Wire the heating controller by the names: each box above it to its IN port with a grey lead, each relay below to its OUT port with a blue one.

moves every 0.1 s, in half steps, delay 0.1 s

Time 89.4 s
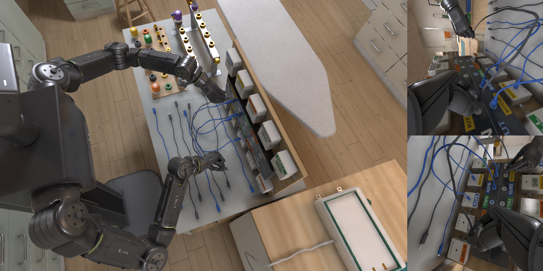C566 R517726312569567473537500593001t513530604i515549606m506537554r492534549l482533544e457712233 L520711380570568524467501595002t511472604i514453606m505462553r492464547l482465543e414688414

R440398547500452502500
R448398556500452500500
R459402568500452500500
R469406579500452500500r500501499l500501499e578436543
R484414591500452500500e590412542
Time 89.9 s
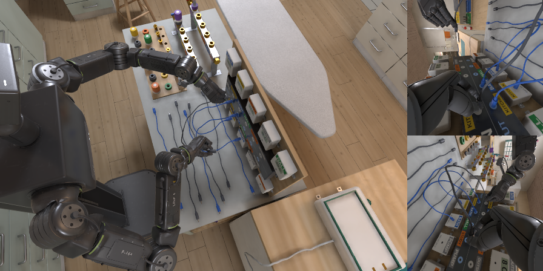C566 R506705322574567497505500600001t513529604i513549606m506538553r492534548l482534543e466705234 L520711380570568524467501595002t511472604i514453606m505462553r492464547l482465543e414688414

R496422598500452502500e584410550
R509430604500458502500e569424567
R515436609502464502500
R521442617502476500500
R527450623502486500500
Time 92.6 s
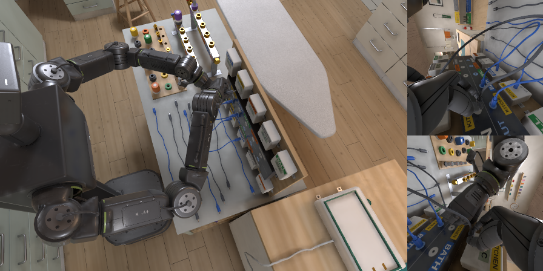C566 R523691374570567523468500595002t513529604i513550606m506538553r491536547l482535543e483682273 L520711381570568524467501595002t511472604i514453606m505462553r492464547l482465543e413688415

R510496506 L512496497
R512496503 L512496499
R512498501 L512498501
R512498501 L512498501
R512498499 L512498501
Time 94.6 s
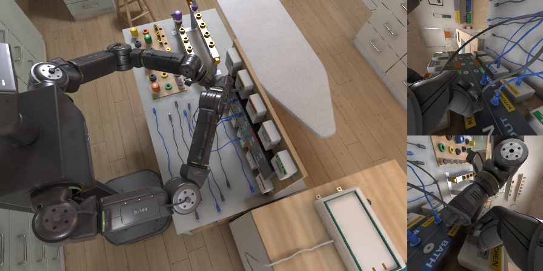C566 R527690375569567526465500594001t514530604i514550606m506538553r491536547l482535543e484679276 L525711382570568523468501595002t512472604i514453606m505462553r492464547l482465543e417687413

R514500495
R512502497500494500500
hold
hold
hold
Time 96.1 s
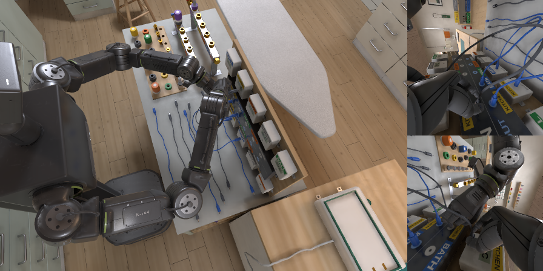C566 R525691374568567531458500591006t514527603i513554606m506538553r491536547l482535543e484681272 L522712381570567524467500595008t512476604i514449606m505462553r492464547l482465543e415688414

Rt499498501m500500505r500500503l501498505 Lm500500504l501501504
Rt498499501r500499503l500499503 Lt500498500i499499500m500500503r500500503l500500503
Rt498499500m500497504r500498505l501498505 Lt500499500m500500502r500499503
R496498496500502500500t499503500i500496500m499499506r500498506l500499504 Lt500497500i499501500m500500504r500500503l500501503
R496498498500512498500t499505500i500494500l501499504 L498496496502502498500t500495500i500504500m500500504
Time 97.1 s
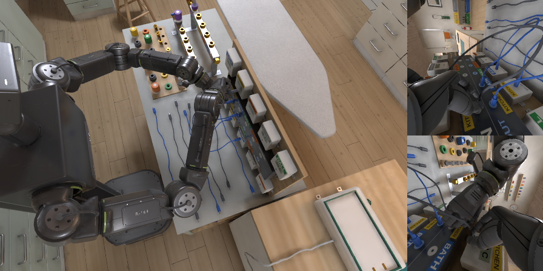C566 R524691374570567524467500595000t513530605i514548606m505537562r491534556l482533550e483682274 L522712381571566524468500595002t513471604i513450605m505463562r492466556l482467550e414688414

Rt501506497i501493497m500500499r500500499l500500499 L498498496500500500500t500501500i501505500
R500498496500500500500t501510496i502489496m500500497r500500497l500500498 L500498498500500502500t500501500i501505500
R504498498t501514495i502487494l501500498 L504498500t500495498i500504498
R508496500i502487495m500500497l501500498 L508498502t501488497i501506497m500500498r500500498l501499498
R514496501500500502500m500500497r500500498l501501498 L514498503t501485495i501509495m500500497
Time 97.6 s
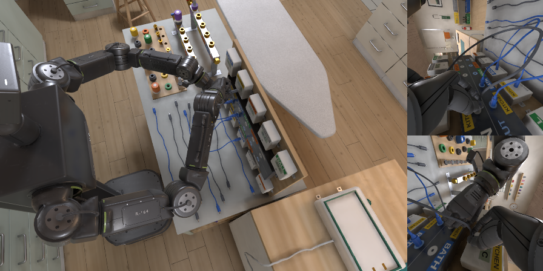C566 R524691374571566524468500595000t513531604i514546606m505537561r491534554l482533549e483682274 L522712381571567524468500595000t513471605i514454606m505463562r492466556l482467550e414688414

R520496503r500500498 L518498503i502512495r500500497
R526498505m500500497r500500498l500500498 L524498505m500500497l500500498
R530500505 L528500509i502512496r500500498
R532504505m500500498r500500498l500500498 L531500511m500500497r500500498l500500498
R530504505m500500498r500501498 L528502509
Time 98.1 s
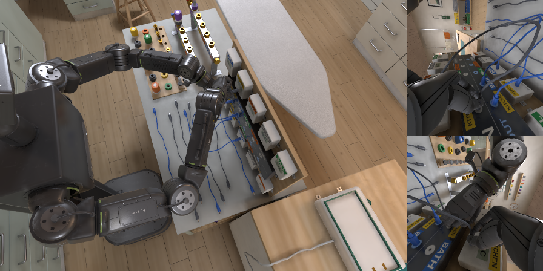C566 R526690375570567524468500595000t514531604i514545605m505537556r491534551l482533546e483680276 L523711381571567523468500595000t515468604i514454605m505463558r492466552l482467547e417687412

R530504505 L526504509m500500497r500500498l500500498
R530506505m500500498r500501498l500501498 L526506509
Lm500500498r500500498l500499498
R530508503 Lm500500498r500499498
hold
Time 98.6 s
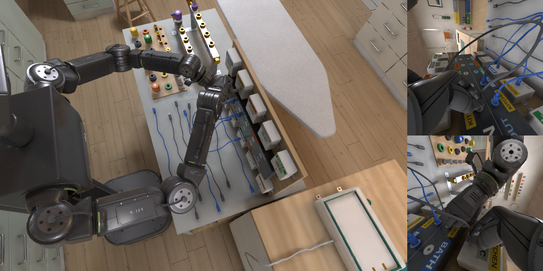C566 R526690375570567524468500595000t516530605i514544605m505537554r492535548l482534544e483679277 L524711381570567523469500595000t516469604i514455605m505463555r492466550l482466545e419687412

hold
R518506497t498516495i502487495m500501499r500501499l500501500 L514506505t498485495i502512495m500499499r500499499l500499499
R506504494t499517494i503486494 L504504502t498484494i502513494
R498504492 L496504498i502514494
R490502490r500501500 L490502494r499499499
L490502494t499484494
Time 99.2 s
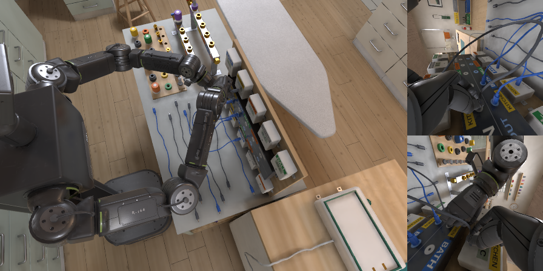C566 R526690375570567524468500595000t515531605i514545606m505538553r492536547l481535543e483680275 L524711381570567523468500595000t516469605i514455605m505462553r492465548l482465543e417687413

R492500492t500516494 L492500494
hold
hold
hold
R494496494 L494496496
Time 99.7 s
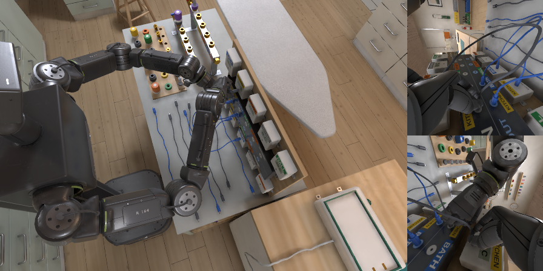C566 R525691374570567524468500595000t512532604i514545606m505538553r492536547l481535543e483681274 L523712381570567524468500595000t513468604i514454605m505462553r491464547l482464543e415688414

R490492494t501509497i501491496m500500502r500499501l500500501 L492494494t501491496i501509496m500500502r500500501l500500501
R484486491t501499499i500502499m500499506r500497503l501497503 L486488495t500502499i499498499m500501503r500501503l501502504
R473478485t500491500i499510500r500498507l501498506 L478482493t500509500i498491500m500501508r501503506
R457466478t501490500i499511500m500499507l500499503 L464472490t500510500i498489500m500501504r500502507l500501503
R443458471i499510500l500500502 L453466488t500509501
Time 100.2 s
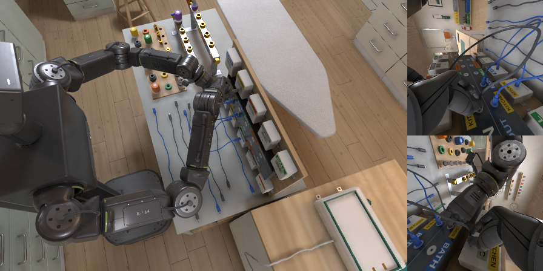C566 R523689373570567524468500595003t512528604i513551605m505537558r492534552l482533547e483681273 L521710381571567524468500595004t513472604i513449605m505463558r492466551l482466546e414687414

R426456459i499504500m500499503r500500502l500500501 L439462487t500504500i500496500m500500502l500500501
R412464450t500499500i500501500l501499502e514488453 L425462485l500500501
R397492440m500500501r500500501l500500501e510500444 L409468486l500500501
R389524439l500500501 L397480485m500500502l500500501
R391560441 L393498481
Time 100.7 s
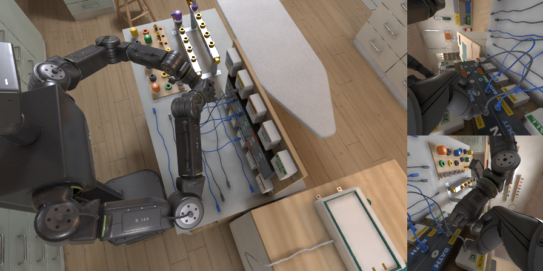C566 R509683366571567524468500595012t513522604i513557605m505536562r492534555l482532549e485681266 L509704379571567524468500595013t513478604i513443605m505463561r491467555l481466548e405685420

R398584448 L393518479
R406602454 L397534479l501500501
R414612458498502500500 L401546478500498502500
R422614453500504500500 L405554478500496502500
R431614443500506500500 L407558476500496500500l500501501
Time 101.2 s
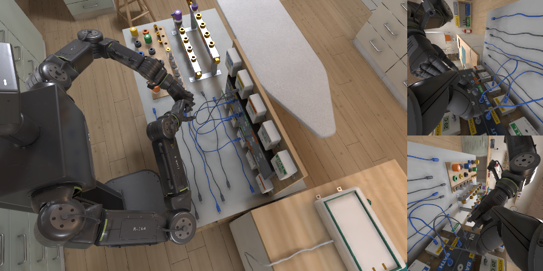C566 R487701355571567523469500595012t513522604i513557605m505537563r492534555l482533550e479693255 L486708375570567524467500594013t513478604i513443605m506463562r491466555l482466549e388682425

R445610426500506500500 L409564480500496500500
R460604412500506500500e434552403 L413568484500496500500
R481592395500506500500e437530385 L422576497500494500500
R501580384498506500500 L436580511500494502500
R520566375498506500500 L465582530500494502500
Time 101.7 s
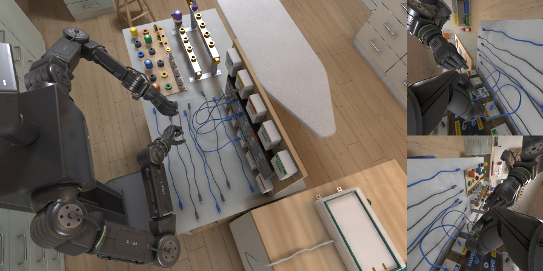C566 R479723339572566521473500596012t513522604i513557605m505537563r492534555l482533550e467706238 L469722373570567527464500593013t513478604i513443605m506463562r491467555l482467550e372681425

R536556374498506500500 L498578546500494502500
R557548379500506500500 L534566555500494500500
R575544389500506500500 L563552555500494500500
R594540404500506500500 L582538552500494500500
R611536421500506500500 L592528548500494500500
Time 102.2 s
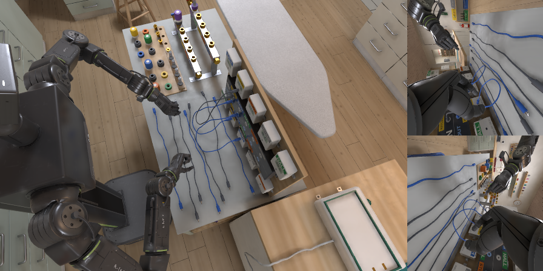C566 R489734315572567517477500597012t513522604i513557605m505537563r492534555l482533550e459698213 L472737382568567529460500592013t513478604i513443605m506463562r491467555l482467550e370683424

R623530440500506500500 L598522544502494500500
R632526458500506500500 L600518542502494500500
R637522474500506500500 L600516540502494500500
R640522486500506500500 L600518540500494500500
R640524492500506500500 L598524538500494500500
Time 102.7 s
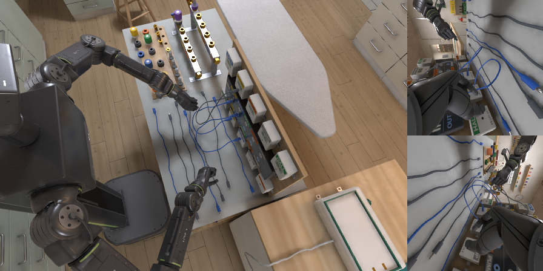C566 R515740305573567515480500598012t513522604i513557605m505537563r492534555l482533550e463689208 L493742392567567532456500590013t513478604i513443605m506463562r491467555l482467550e386687422

R638530494500508500500 L594532538500494500500
R624540497 L584540532500494500500
R606548497500506498500 L569546527500494500500
R576552499 L547546520
R546548498 L527540513
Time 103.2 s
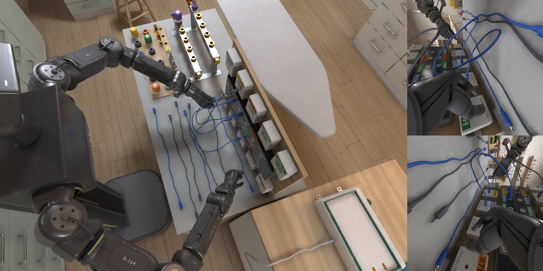C566 R541749304573567512484500599012t513522604i513557605m505537563r492534555l482533550e475685220 L510750399565568534453500588013t513478604i513443605m506463562r491467555l482467550e405687419

R520534499 L510526508
hold
L498504500
L498500498
hold
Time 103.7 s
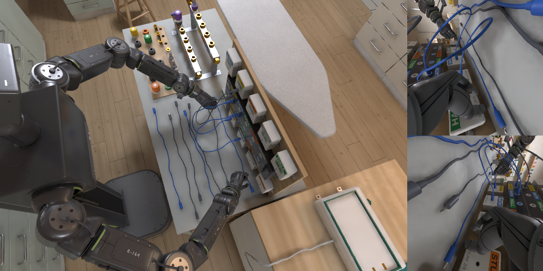C566 R546754304574567511485500599012t513522604i513557605m505537563r492534555l482533550e478685226 L513754400565567535452500588013t513478604i513443605m506463562r491467555l482467550e411686417

hold
hold
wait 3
R496500500 L496496496
R496500502
hold
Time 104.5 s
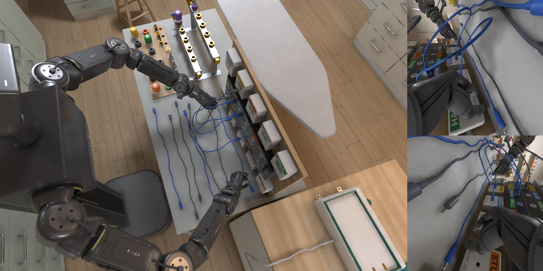C566 R545754304574567511485500599012t513522604i513557605m505537563r492534555l482533550e478685226 L513754400565567535452500588013t513478604i513443605m506463562r491467555l482467550e411686417

L496496498
hold
hold
R516516505 L518514505502498500500
R532532511 L534530510504498498500
R539538512500502500500 L538538510
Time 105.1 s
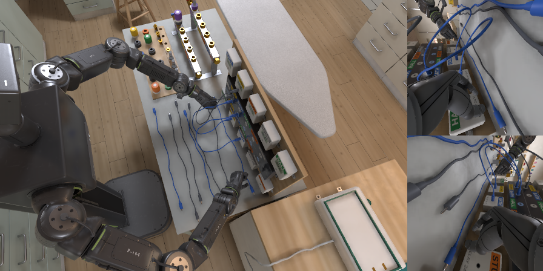C566 R545754304574567511485500599012t513522604i513557605m505537563r492534555l482533550e478686227 L513754400565567535452500588013t513478604i513443605m506463562r491467555l482467550e411687416

R532532511 L528536509
R518524505 L514530505500500500500
R506518500 L502522502
R498510498 L496512498
R492506496 L494506496
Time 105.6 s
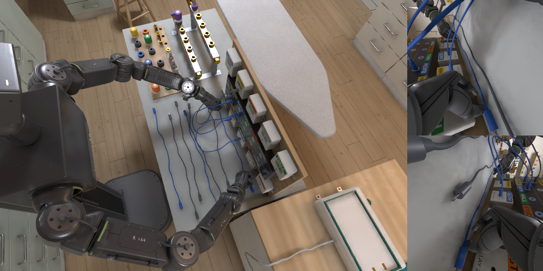C566 R552761306573567511486500599012t512522604i513557605m505537563r492534555l482533550e482686237 L519761402565567536452499588013t513478604i513443605m506463562r491467555l482467550e414697407

R484502495 L486502495t502501501
R474502491 L476500491
R466502490t503499501i500499500 L469498489i500501500
R465498488 L469496489t504501501
R478484491t504498501 L478482493t505501501
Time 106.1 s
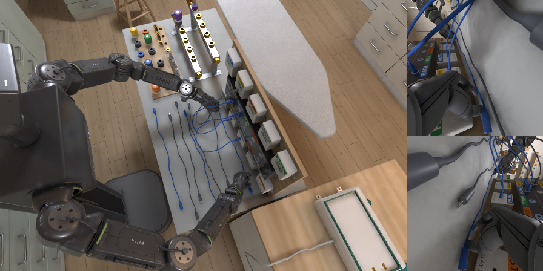C566 R549762305574567511486500599011t510523604i512557605m505537563r492534555l482533550e480688234 L517762402565566537452499588012t510477604i513443605m506463562r491467555l482467550e412697409

R490470494500502500500t505499501 L490468492498498500500t506501501
R496468498500508500500 L499466486496496498500e484506501
R498476500500516500500 L500474496498486500500t502501500e467548475
R498482500500522500500t499500500 L494484504500476500500t499500499
R498484498500530500500t498500499 L493484512502466500500t498500499
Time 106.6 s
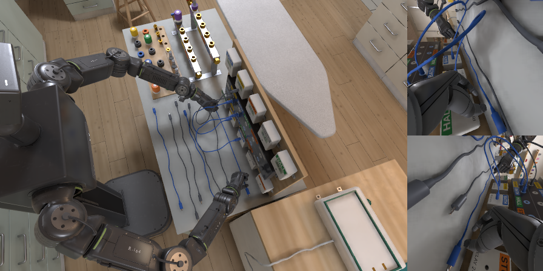C566 R547758304574567508489500599012t515522605i513556605m505537563r492534555l482533550e476690229 L515758399565567536450501587013t515478605i513443605m506463562r491467555l482467550e409696411

R500482496500538498500 L496484510502458500500
R502482494500546498500 L498482508502452500500
R504482492500550498500 L498482510502448500500t499500500
R504482490500552498500 L496482510502446498500
R502482490500552498500 L496482510502448498500
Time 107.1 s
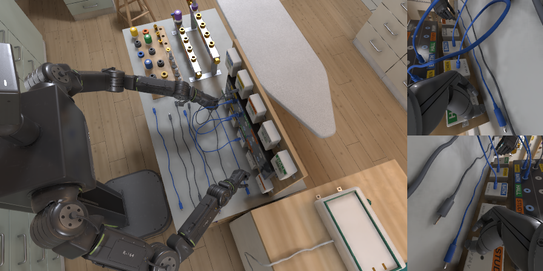C566 R547755304573567491511500599012t513522604i513556605m505537563r492534555l482533550e466704231 L514755401554567551431500573013t513478604i513444605m506463562r491467555l482467550e403710399

R502484490500552498500 L496484508502448500500
R502484490500552498500 L494484508502448500500
R500486490500552498500 L494486508502448500500
R500486490500550498500 L494486506502450500500e529512441
R500486490500550500500 L496486506502450500500e534500464
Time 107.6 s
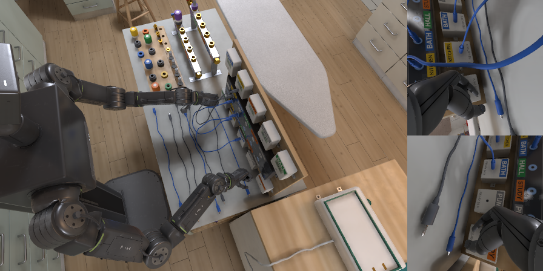C566 R548752301566567466546500589012t513521604i513556605m505537563r492534555l482533550e459713241 L513752404532567567410500543013t513478604i513444605m506463562r491467555l482467550e405719382

R502486490498550500500 L496486508502450500500e537490484
R500488492498548500500 L496488508502452500500e540486494
R502490492498544498500 L496488508502456500500e538484498
R500492492500536498500 L496490508502464500500e534486500
R500494492500528498500 L494492506502472500500e528488501
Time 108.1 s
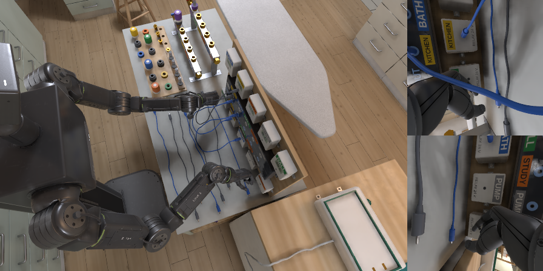C566 R547750297549567444575500566012t513521604i513556605m505537563r492534555l482533550e457715252 L511750407504567574400499507013t513478604i513444605m506463562r491467555l482467550e411718378

R498494494500518500500 L496494504502482500500e520490501
R498496498
R498496500500504500500 L498498500500496500500
R498498500
hold
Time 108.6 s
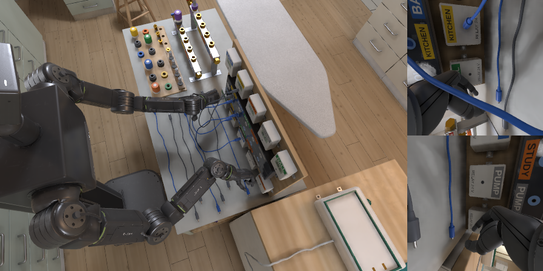C566 R547750296541567438583500555012t513522604i513556605m505537563r492534555l482533550e458715256 L510749408495566575400499494013t513478604i513444605m506463562r491467555l482467550e414717378

hold
hold
hold
R500498498 L500498500
L500500502
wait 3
R500508500500510500500 L500508498500490498500t500499500i500501500e514494499
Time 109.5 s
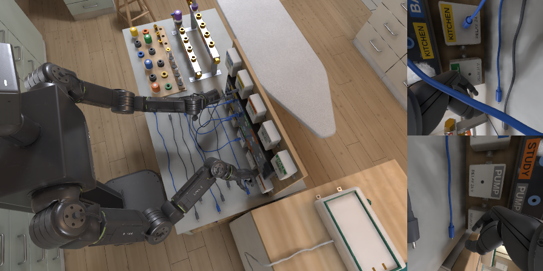C566 R548749296541567438583500555012t513522604i513556605m505537563r492534555l482533550e458715257 L510750408494566575400499493013t513478604i513444605m506463562r491467555l482467550e415717378

R500520500500520500500 L500518498500482498500t500497499i500503499e528486497
R502530500500528500500 L502528500500472498500t501492498i501508498m500500498r500499498l501500499e539482486
R502534500500532500500 L504530500500468498500t500499500i500501500m499500500r501500500l501500500
R500530500500530498500 L502530500500468500500t500495499i500504499m500500499r500500499l501500499
R500528500500528498500 L502526498500472500500t500491498i501508498m500500497r500500498l500500498
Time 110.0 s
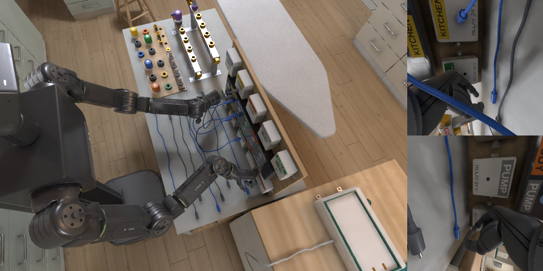C566 R548754296532567433590500544012t513522604i513556605m505537563r492534555l482533550e459714263 L511754408485567573402500480005t513473603i513449604m505463561r491466554l482467549e419715376

R498528500500522500500 L500528498500480500500t500501500i500499500m500500501r500500501l500500501
R498532500500514500500 L500530498500486500500t499505502i499494502l500500501
R498530500 L500530500m500500502
R498526498 L498526500i499496501m500500501
R498516498 L498516498
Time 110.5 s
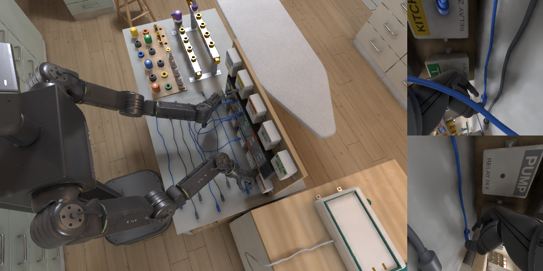C566 R548760296523567429595500531012t513522604i513556605m505537563r492534555l482533550e461710271 L511759408475567570406500467006t513474604i513447605m505464562r492466555l482467550e426711371

L498508498
hold
hold
Lt501501500
hold
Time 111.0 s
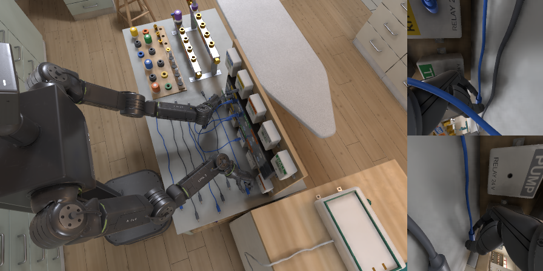C566 R548762296523567429595500530012t512522604i512557605m505537563r492534555l482533550e461710272 L511762408475567570406500466010t512476605i513445605m505464563r492466556l482467550e427711371

Rt500504500i500495500 Lt501493500i501505500
R498502500498500500500 L498500498502500500500t501494500
Rt501504500i501494500 Lt501494500
Rt500504500i501492499 L498500500500500500500t501494500i501506500
Rt500504500i501492499 Lt501494500i501506500
Ri501491499 L496500500500500500500t501495498i501505498
